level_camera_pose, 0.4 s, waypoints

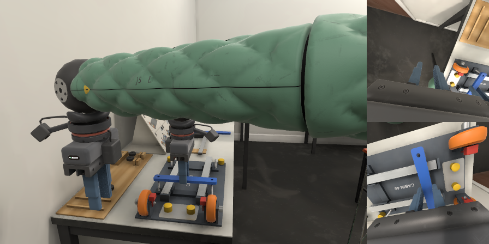R -9 354 639, 1 100 0, -19 0 -98, 23. L -164 266 413, 0 100 0, 19 0 98, 29. Base. Camera 1218, -1 29 96, 100 3 0
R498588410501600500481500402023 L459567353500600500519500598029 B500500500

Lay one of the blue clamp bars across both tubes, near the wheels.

R498590410500600500481500402000
